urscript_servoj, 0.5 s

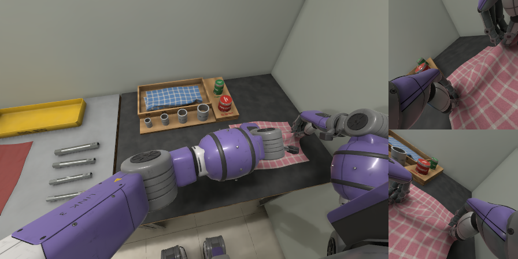R joints 10 20 39 111 38 -80 -21, 363 -449 62, 0 0 -100, 100 -9 0, 0, tips 15 44 123, 21 57 127, 3 56 126, -13 55 122. L joints 63 -22 -89 63 6 -76 78, 383 -273 15, 2 -1 -100, -97 23 -2, 0, tips 16 -41 123, 22 -56 126, 3 -55 125, -13 -55 121. Torso joints 479. Base. Head -11 56. Camera 130 -14 557, 55 -11 -83, -20 -98 0
servoj([0.1783, 0.3509, 0.6797, 1.9397, 0.6619, -1.3914, -0.3685]) # right
rq_move(255) # right
set_thumb([0.015, 0.044, 0.123]) # right
set_index([0.021, 0.057, 0.127]) # right
set_middle([0.003, 0.056, 0.126]) # right
set_ring([-0.013, 0.055, 0.122]) # right
servoj([1.1069, -0.3781, -1.5551, 1.0930, 0.1094, -1.3274, 1.3660]) # left
rq_move(255) # left
set_thumb([0.016, -0.041, 0.123]) # left
set_index([0.022, -0.056, 0.126]) # left
set_middle([0.003, -0.055, 0.125]) # left
set_ring([-0.013, -0.055, 0.121]) # left
set_torso([0.479])
set_base([0.000, 0.000, 0.0000])
set_head([-0.2005, 0.9804])

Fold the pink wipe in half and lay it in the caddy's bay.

servoj([0.1784, 0.3509, 0.6793, 1.9383, 0.6616, -1.3908, -0.3690]) # right
set_thumb([0.017, 0.047, 0.122]) # right
set_index([0.021, 0.054, 0.126]) # right
set_middle([0.004, 0.054, 0.126]) # right
servoj([1.1773, -0.3588, -1.5196, 1.2254, 0.1711, -1.4546, 1.3455]) # left
set_thumb([0.017, -0.048, 0.121]) # left
set_index([0.021, -0.054, 0.125]) # left
set_middle([0.004, -0.055, 0.125]) # left
set_base([0.000, 0.000, -0.0003])
